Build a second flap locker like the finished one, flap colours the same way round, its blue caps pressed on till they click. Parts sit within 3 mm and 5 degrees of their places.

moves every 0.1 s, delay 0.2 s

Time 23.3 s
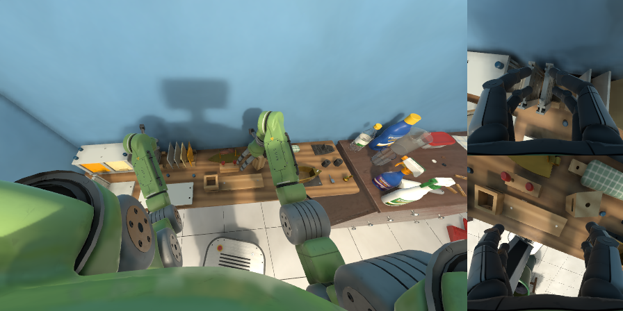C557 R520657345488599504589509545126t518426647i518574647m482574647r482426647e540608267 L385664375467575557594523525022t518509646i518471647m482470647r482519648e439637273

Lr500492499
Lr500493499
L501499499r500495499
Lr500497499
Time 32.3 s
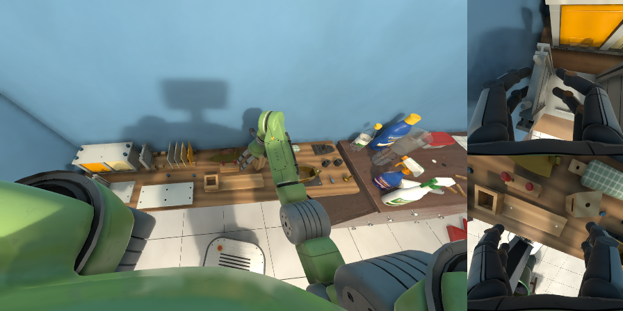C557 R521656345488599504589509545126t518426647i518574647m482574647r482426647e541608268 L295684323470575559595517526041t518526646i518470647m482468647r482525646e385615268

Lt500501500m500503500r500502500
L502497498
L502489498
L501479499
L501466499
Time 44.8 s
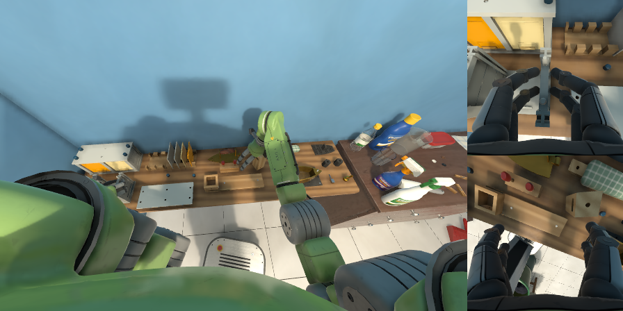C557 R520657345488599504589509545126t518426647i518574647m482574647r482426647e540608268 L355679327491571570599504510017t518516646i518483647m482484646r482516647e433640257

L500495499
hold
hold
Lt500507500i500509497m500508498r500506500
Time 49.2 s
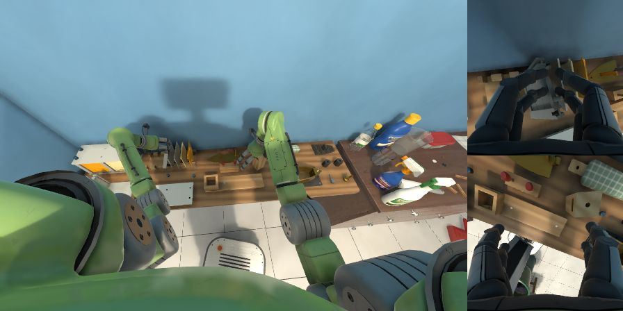C557 R520657345488599504589509545126t518426647i518574647m482574647r482426647e540608267 L403670379527583549596476487009t518523646i518497643m482498644r482526648e428630284

L503499499502519506500m500501498r500493498
L503499499502518505500m500501498r500491497
L503499498502518505500m500502498r500490497
L503499498503518505500m500505498r500490497
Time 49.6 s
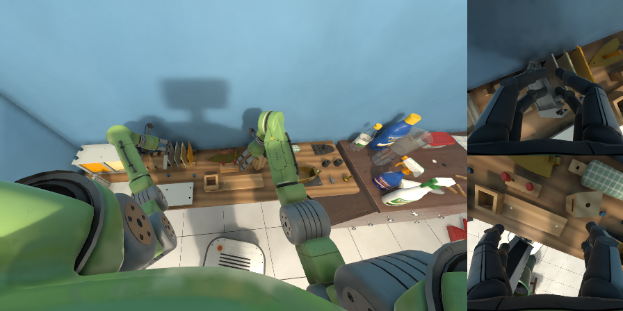C557 R520656345488599504589509545126t518426647i518574647m482574647r482426647e540608267 L404670378532584543591485462009t518523646i518497643m482497643r482526647e426629287

L504500498503518505500
L504500498503519506500
L504500499504519505500m500508497r500492498
L503499499504518505500r500497499
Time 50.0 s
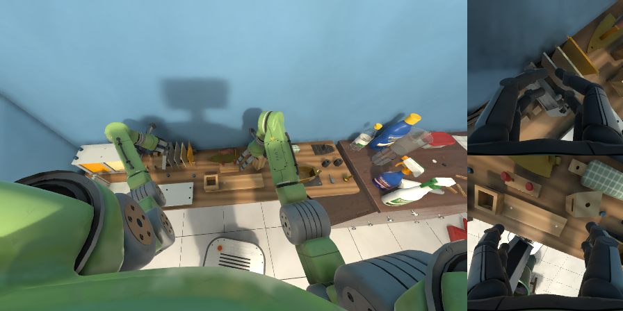C557 R520656345488599504589509545126t518426647i518574647m482574647r482426647e540608267 L405670378536585538579494439009t518523646i518497643m482493644r482525647e424627290

L503499498503518505500
L503498498504518505500
L503498498504518505500
L503499498504518506500
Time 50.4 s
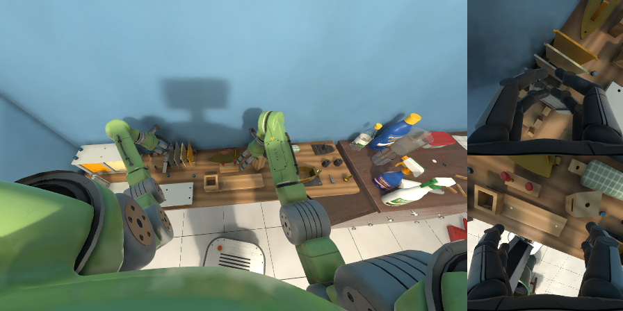C557 R520657345488599504589509545126t518426647i518574647m482574647r482426647e540608267 L406671377539586531556505417009t518523646i518497643m482501641r482517645e422625293

L503499498504518506500
L503499498504517505500
L503499499505517505500
L503499499505518505500
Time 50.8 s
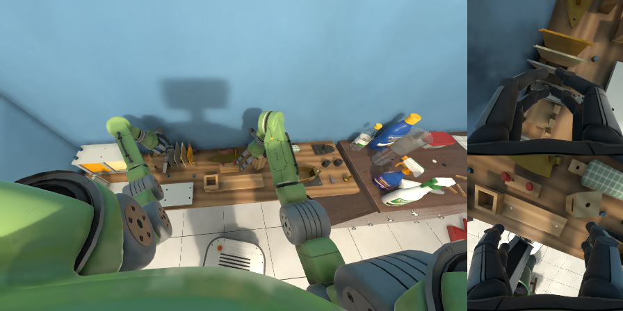C557 R520656345488599504589509545126t518426647i518574647m482574647r482426647e540608267 L407671377540588526531514406009t518523646i518497643m482501641r482517645e422624295

L503499498504518505500
L503499499504518505500m500499501
L504499499504518505500
L504499498504517505500
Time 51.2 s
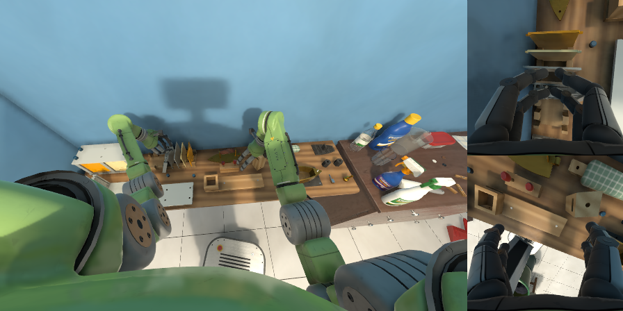C557 R520656345488599504589509545126t518426647i518574647m482574647r482426647e540608267 L408671377540589521504522402009t518523646i518497643m482502640r482517645e422623297

L504499499505517505500
L504500499505518505500
L504499499504518505500
L504499499504518505500
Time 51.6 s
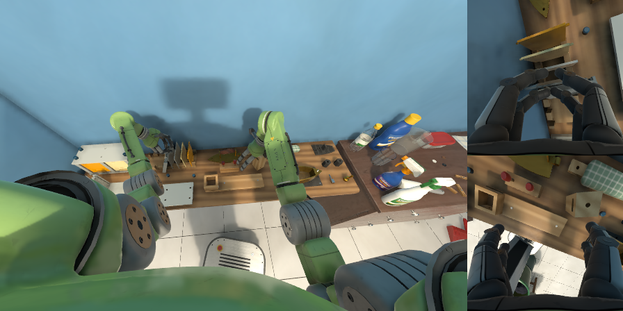C557 R520656345488599504589509545126t518426647i518574647m482574647r482426647e540608267 L409671376538591517476528407009t518523646i518497643m482503640r482517645e423623299

L503500499504518505500
L503500499504518505500
L504499499503518506500
L504499499503518506500
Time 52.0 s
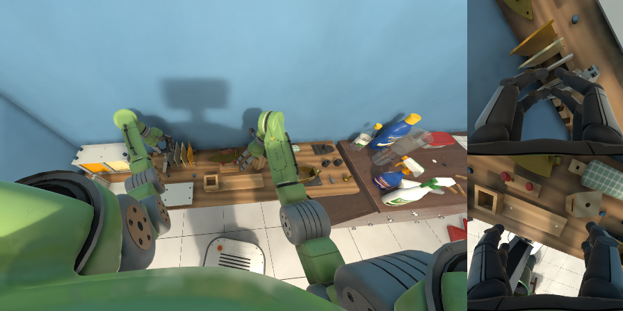C557 R520657345488599504589509545126t518426647i518574647m482574647r482426647e540608267 L410671376535593513450530419009t518523646i518497643m482501641r482518645e423622300

L503499499504518505500
L504499499504518505500
L504499500503518505500
L504499501503518505500
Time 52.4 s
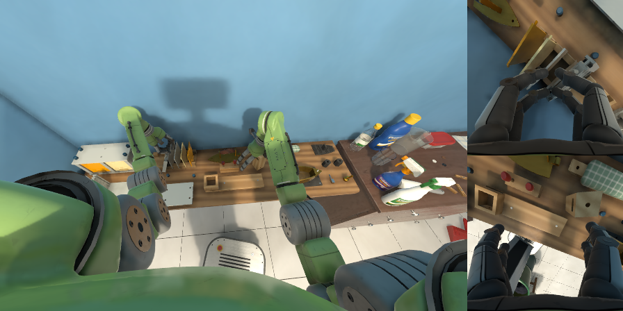C557 R520656345488599504589509545126t518426647i518574647m482574647r482426647e540608267 L411671376531595509428529437009t518523646i518497643m482501641r482520645e425622302

L503499500503518506500
L504499499502518506500
L504499499502518506500
L503499500502518505500
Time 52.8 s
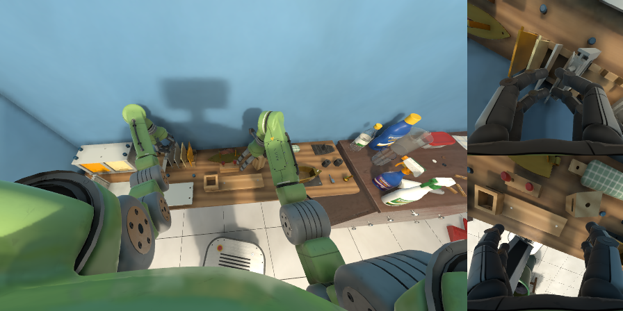C557 R520657345488599504589509545126t518426647i518574647m482574647r482426647e540608267 L412671376525597505411525461009t518523646i518497643m482501641r482518645e427622303

L503499499501517505500
L503499499501514505500
L502499499501510504500
L502499499500506502500
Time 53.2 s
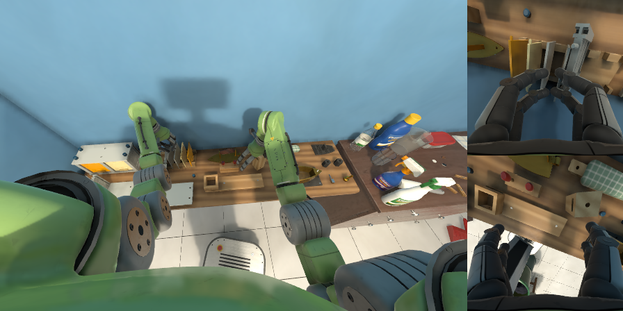C557 R520656345488599504589509545126t518426647i518574647m482574647r482426647e540608267 L413672376519598502403519483009t518522646i518497643m482501641r482518645e428622304

hold
hold
Le499504500
hold
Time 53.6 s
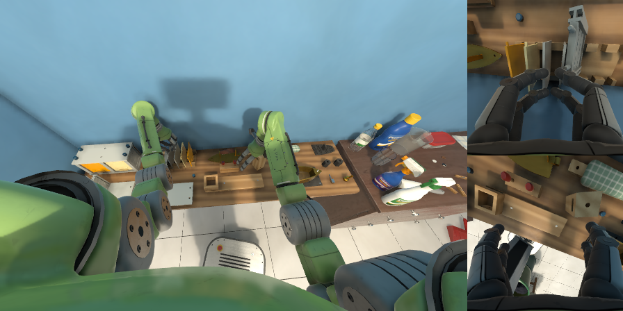C557 R520656345488599504589509545126t518426647i518574647m482574647r482426647e540608267 L413672377515599501401515493009t518523646i518497643m482501641r482518645e429622304

hold
L501499498t500492500i500491503m500490504r500496501
Lt500495503i500492503m500491504
Lt500494502i500492502m500492503r500496501
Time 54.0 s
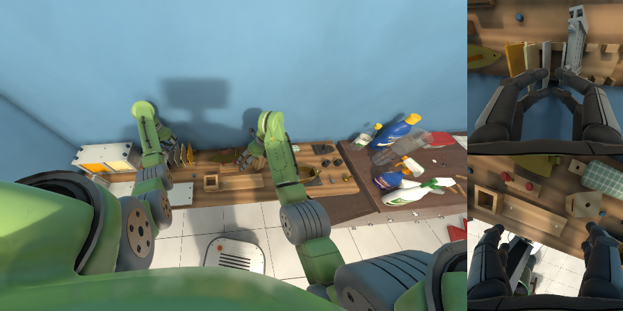C557 R520656345488599504589509545126t518426647i518574647m482574647r482426647e540608267 L413672377515599501401515493009t518522646i518497643m482500641r482518645e429623304

Lt500491500i500493501m500493502r500495501
Lt500491498i500493501m500493501
Li500493501m500493501r500495500
Li500495501m500493501r500496500
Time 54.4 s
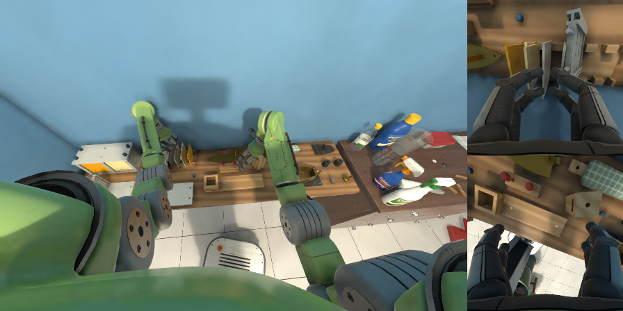C557 R520656345488599504589509545126t518426647i518574647m482574647r482426647e540608267 L413672376515599501401515493010t518514648i518488646m482491645r482513646e429623304

Lm500494501
Li500498500
hold
hold
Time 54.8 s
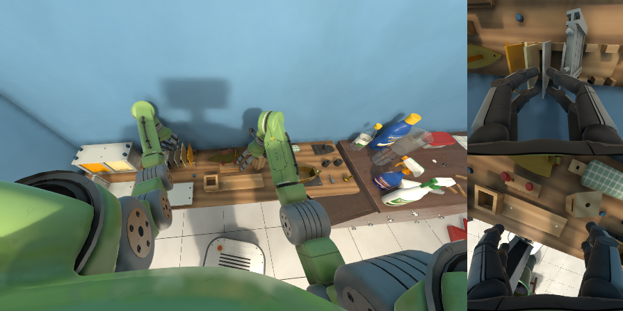C557 R520656345488599504589509545126t518426647i518574647m482574647r482426647e540608267 L413672376515599501401515493011t518508647i518481647m482482647r482508647e429623304

L501507499501500500500
L501516499
L501520498
L501517498501499500500
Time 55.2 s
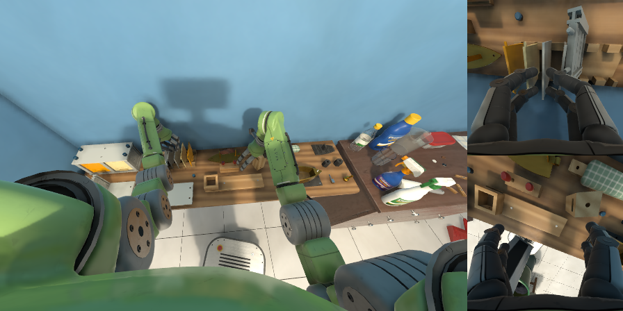C557 R520656345488599504589509545126t518426647i518574647m482574647r482426647e540608267 L413675377516599501401516493012t518508647i518480647m482481647r482508647e429624304

L501512497t500503501
Lt500507503
Lt500502501
L501507497r500502501
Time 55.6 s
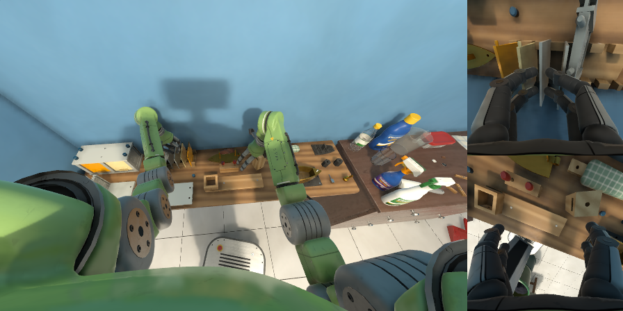C557 R520656345488599504589509545126t518426647i518574647m482574647r482426647e540608268 L413679378515599503401515493012t518509647i518480647m482481647r482505646e429625303

Lt500498499
hold
hold
L502503497r500502501
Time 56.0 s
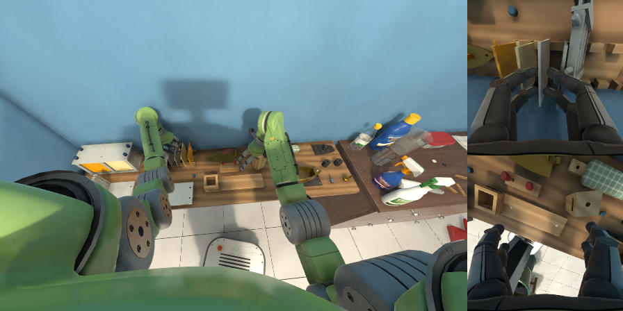C557 R520657345488599504589509545126t518426647i518574647m482574647r482426647e540608268 L413679378514599504401515493012t518508647i518480647m482481647r482504645e430625303

L502499497
L502493497
L501486497
L501481498
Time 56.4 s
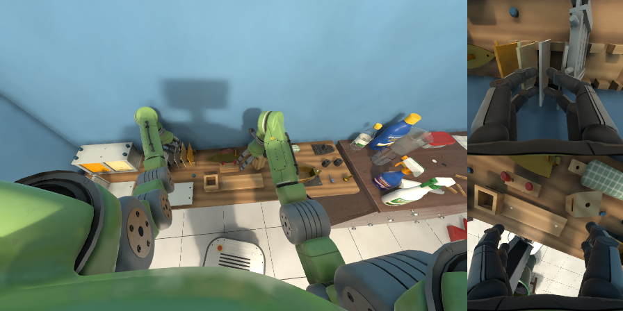C557 R520657345488599504589509545126t518426647i518574647m482574647r482426647e540608267 L413678376515599502401515492012t518508647i518480647m482481647r482505646e430625302

L501481498
L501484498
L501488499
L501494499
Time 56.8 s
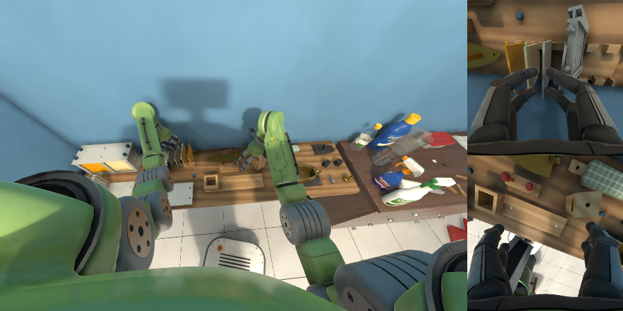C557 R520656345488599504589509545126t518426647i518574647m482574647r482426647e540608267 L413671376516599503402516492012t518508647i518480647m482481647r482506646e429623303

hold
L501499499
hold
hold
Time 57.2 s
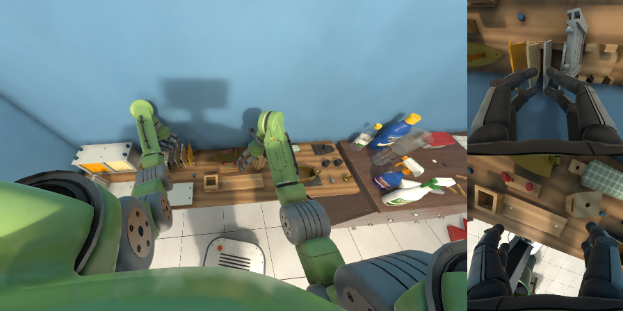C557 R520656345488599504589509545126t518426647i518574647m482574647r482426647e540608267 L413669376516599502402516492012t518508647i518480647m482481647r482506646e429623303

hold
hold
L501498498
hold
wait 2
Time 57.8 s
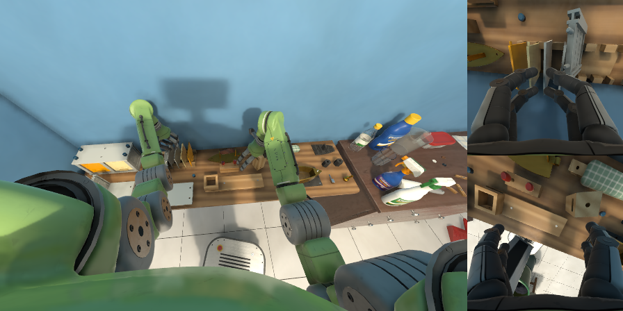C557 R520656345488599504589509545126t518426647i518574647m482574647r482426647e540608267 L413669376516599502402516492012t518508647i518480647m482481647r482506646e429623304

R505505492502501500500 L507496497500497498500
R511511485503502500500 L514491495500493496500
R517517477504503500500 L520486492500489494500e504504493
R521521472506504500500e509524462 L525483490500487492500e505504491
R522524469506505500500e509525457 L528482490500485491500e506503490
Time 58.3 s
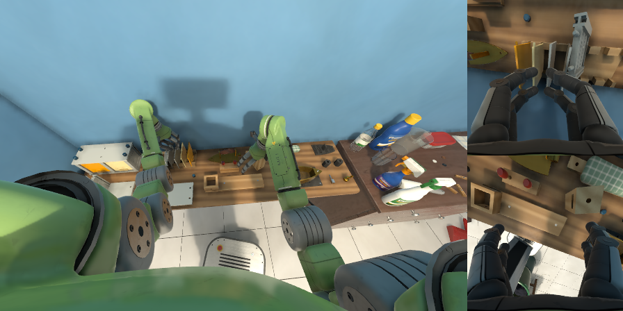C557 R523660341488599507590507544126t518426647i518574647m482574647r482426647e542612258 L417667375519598503403520485012t518508647i518480647m482481647r482506646e431624301

R522524469506505500500 L528483491499485491500
R522525470506505499500 L527484491499485491500
R521525471506504499500 L527484491500484490500
R517520476505503500500 L527483491500484490500
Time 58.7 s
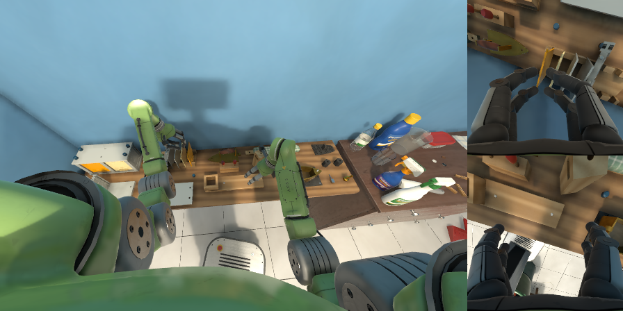C557 R532670329490598517593503538126t518426647i518574647m482574647r482426647e545621240 L429660372530595509412531465012t518508647i518480647m482481647r482506646e433625296

R512514482504503500500 L526483491499485491500
R507507490 L522486492499488492500
L516491495500492494500
L508495498500496497500
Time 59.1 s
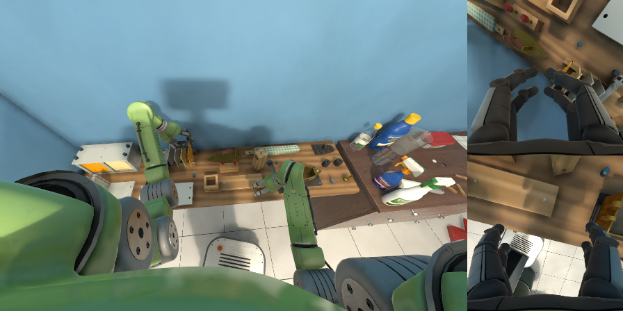C557 R538678320491597524594500533126t518426647i518574647m482574647r482426647e546623228 L440652369540590516427542445012t518508647i518480647m482481647r482506646e437625290

hold
hold
hold
hold
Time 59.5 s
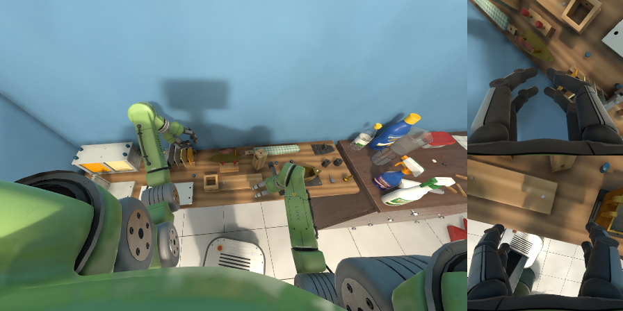C557 R538678320491597524594500533126t518426647i518574647m482574647r482426647e546623228 L443651368542589518432544441012t518508647i518480647m482481647r482506646e437625288

L501499498
R501499498
hold
R501500499
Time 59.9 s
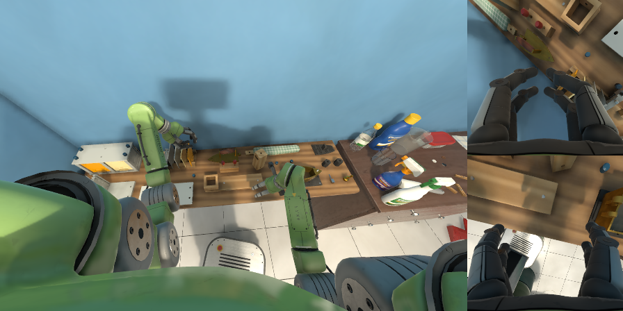C557 R538678320491597524594500533126t518426647i518574647m482574647r482426647e546623228 L443651368542589518432544442012t518508647i518480647m482481647r482506646e437625288

R501500499
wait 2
B500500502
B500499510
B500497521
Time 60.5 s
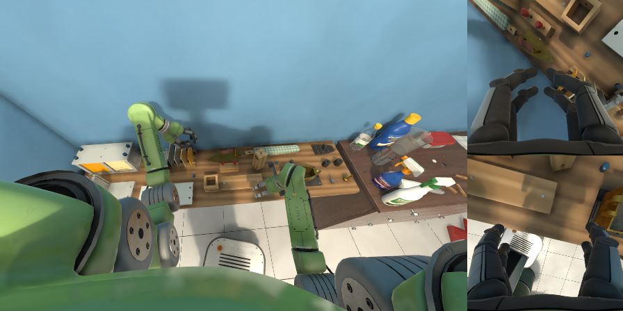C557 R539678320491597524594500533126t518426647i518574647m482574647r482426647e546623227 L443651368542589518432544442012t518508647i518480647m482481647r482506646e437625288

B500496533
B499495543
B499494552
L500499498 B499493559
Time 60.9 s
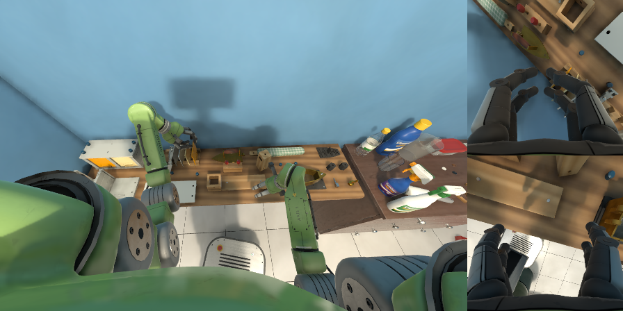C557 R539678320491597524594500533126t518426647i518574647m482574647r482426647e546623228 L443651368542589518432544442012t518508647i518480647m482481647r482506646e436625287

B500493567
B499492573
B499491576
B499491578
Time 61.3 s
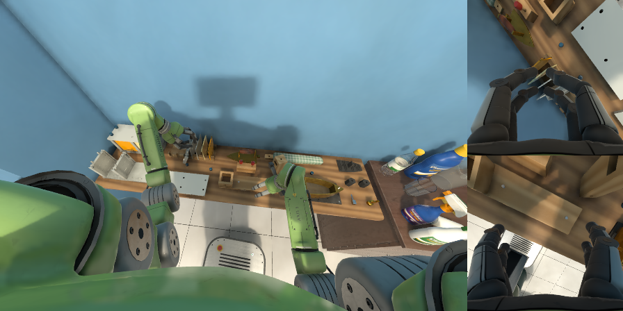C557 R539678320491597524594500533126t518426647i518574647m482574647r482426647e546623229 L443651368542589518432544442012t518508647i518480647m482481647r482506646e436625287

B500491579
B500491578
B499492575
B499492571
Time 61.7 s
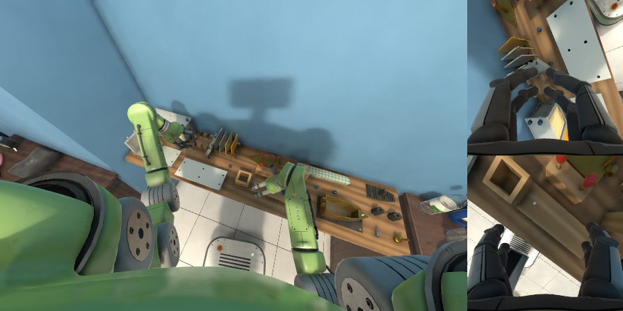C557 R539678320491597524594500533126t518426647i518574647m482574647r482426647e546623227 L443651368542589518432544442012t518508647i518480647m482481647r482506646e437625288

B499493565
B500494558
B500495549
B499495540
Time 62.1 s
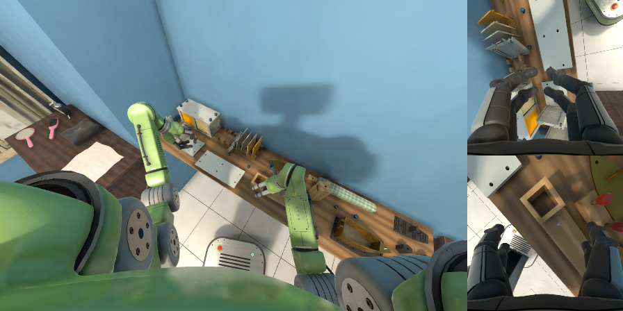C557 R539678320491597524594500533126t518426647i518574647m482574647r482426647e546623228 L443651368542589518432544442012t518508647i518480647m482481647r482506646e436625287

B499496529
B500498518
B500499507
hold
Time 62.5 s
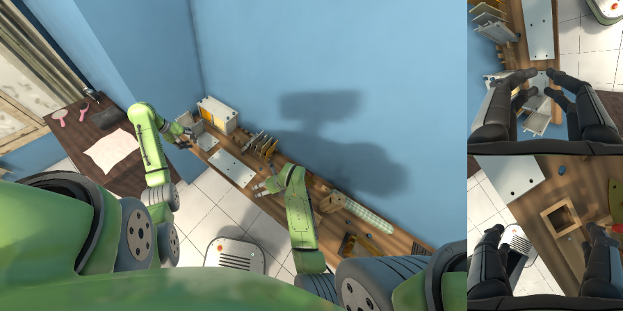C557 R539678320491597524594500533126t518426647i518574647m482574647r482426647e546623227 L443651368542589518432544442012t518508647i518480647m482481647r482506646e437625288

hold
hold
hold
L506501500499496499500t500509500i500502500m500502500r500512501
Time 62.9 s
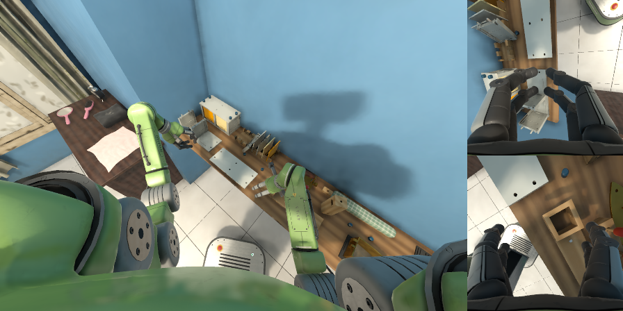C557 R539678320491597524594500533126t518426647i518574647m482574647r482426647e546623227 L443651368542589518432544442012t518508647i518480647m482481647r482506646e437625288

L512504502497492499500t500514500i500497500m500497500r500517501
L518507504495488498500
L522509505494484498500t500507500
L524510506494482498500m500498500
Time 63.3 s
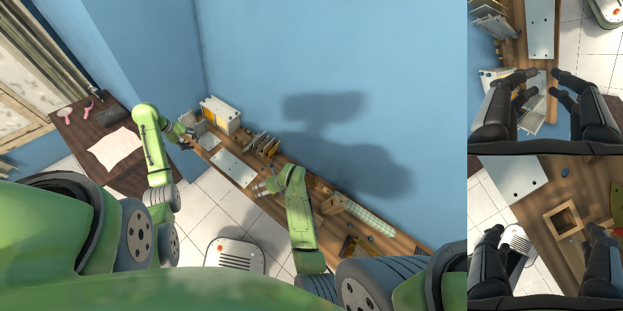C557 R539678320491597524594500533126t518426647i518574647m482574647r482426647e546623227 L448653369542589519439543433025t518520647i518479647m482479647r482519647e439626288

L525510506494482497500
L524510506495482497500
L524510506496482498500
L524510506497482498500
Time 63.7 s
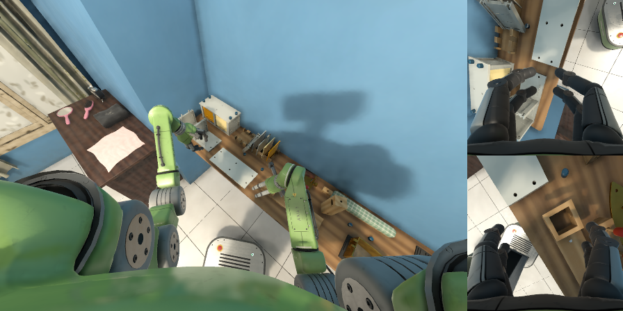C557 R539678320491597524594500533126t518426647i518574647m482574647r482426647e545623227 L458657372539589521462537415029t518523647i518478647m482478647r482522647e443628287

L524510506497481498500
L523510506498481498500
L524510507499481498500
L524510507500481497500
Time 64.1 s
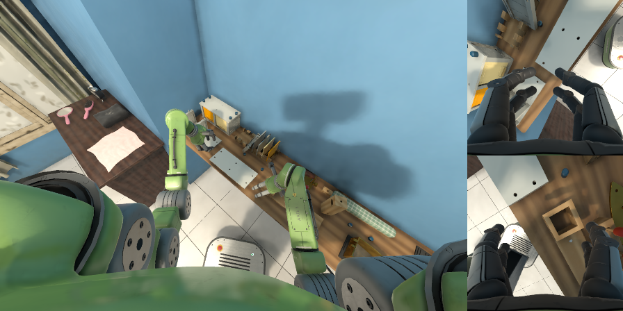C557 R539678320491597524594500533126t518426647i518574647m482574647r482426647e545623227 L468662375535590527488533407029t518523647i518477647m482477647r482522647e448630285

L524509506501481497500
L525509506502481497500
L526508506503482497500
L527507506504482496500
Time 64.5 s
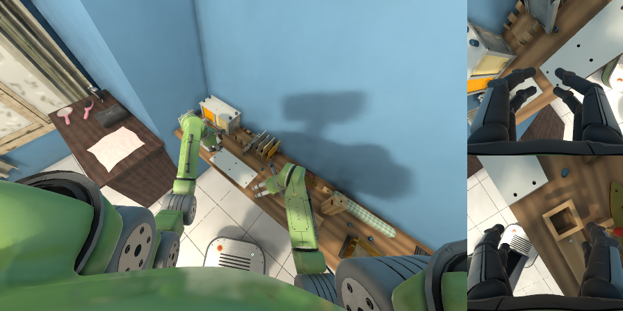C557 R539678320491597524594500533126t518426647i518574647m482574647r482426647e545623227 L479667379529588537516533407029t518523647i518477647m482477647r482522647e452633282

L528506505506483495500
L530504504507484494500
L532502504509484493500
L534500503510485492500
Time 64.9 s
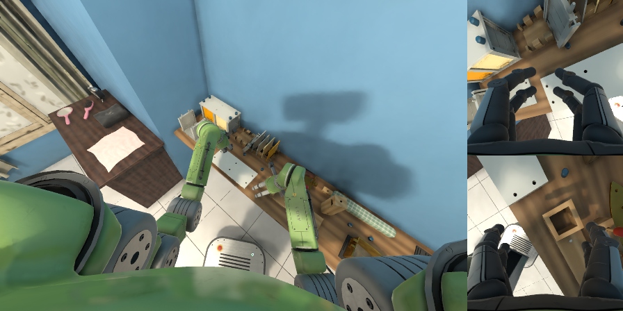C557 R539678320491597524594500533126t518426647i518574647m482574647r482426647e545623227 L491669382524583550542538417029t518523647i518477647m482477647r482522647e455635278

L536498501511487491500
L539496498512490490500
L542493495512492488500
L544491492513494487500
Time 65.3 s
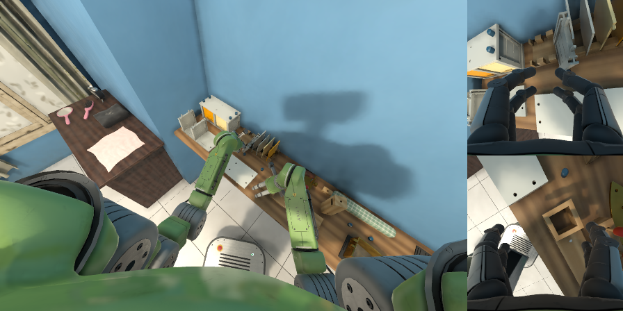C557 R539678320491597524594500533126t518426647i518574647m482574647r482426647e545623227 L507669383523571566562542434029t518523647i518477647m482477647r482522647e459637273

L542493491513496487500
L527504493508498491500
L512513497504500496500
L503511499
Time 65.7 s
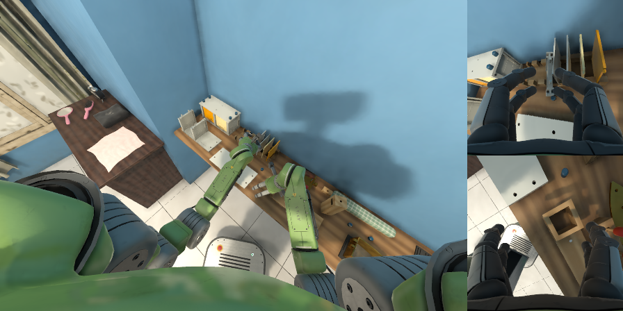C557 R539678320491597524594500533126t518426647i518574647m482574647r482426647e545623228 L523666381528556578573540445029t518523647i518477647m482477647r482522647e460639270

hold
L498499499500500499500
hold
L499500499
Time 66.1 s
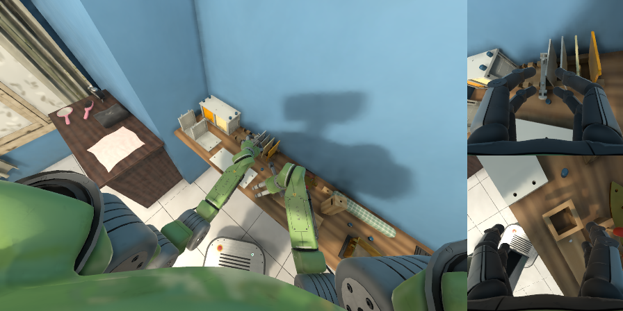C557 R539678320491597524594500533126t518426647i518574647m482574647r482426647e545623227 L524670380530554579574539445029t518523647i518477647m482477647r482522647e460640268

L499503501
L497507503
L494512505
L493516506
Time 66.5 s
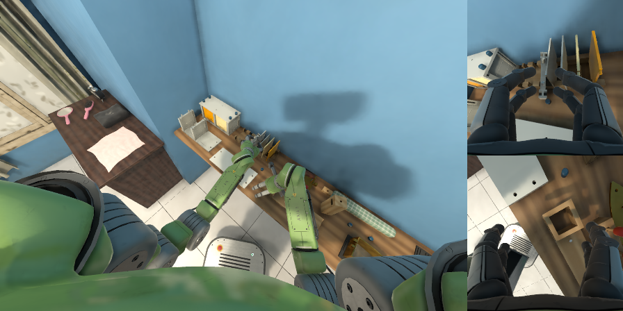C557 R539678320491597524594500533126t518426647i518574647m482574647r482426647e545623228 L524671381530554579574539445029t518523647i518477647m482477647r482522647e460640269

L493518506
L493519506
L494519507
L495519507
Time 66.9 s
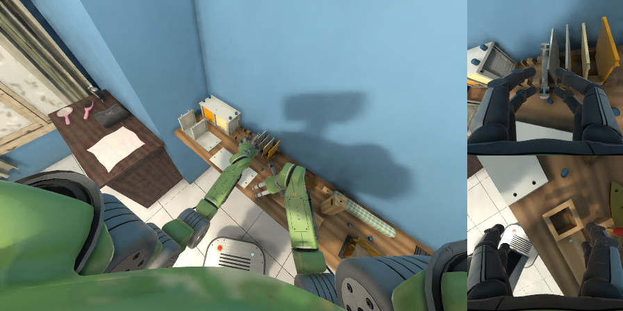C557 R539678320491597524594500533126t518426647i518574647m482574647r482426647e545623227 L521679384530554579574539445029t518523647i518477647m482477647r482522647e460640270

L496515505
L496512503
hold
L499501499
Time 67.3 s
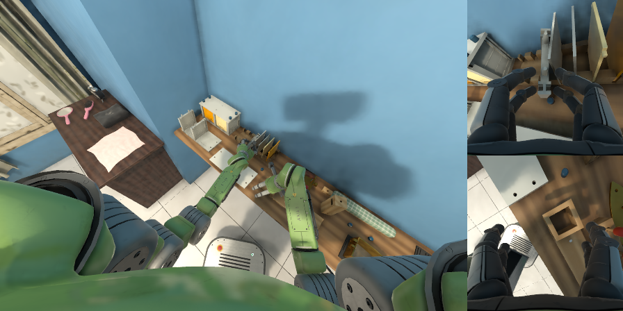C557 R539678320491597524594500533126t518426647i518574647m482574647r482426647e545623227 L519686387530554579574539445029t518523647i518477647m482477647r482522647e461640273

hold
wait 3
L499500500
L498500500
hold
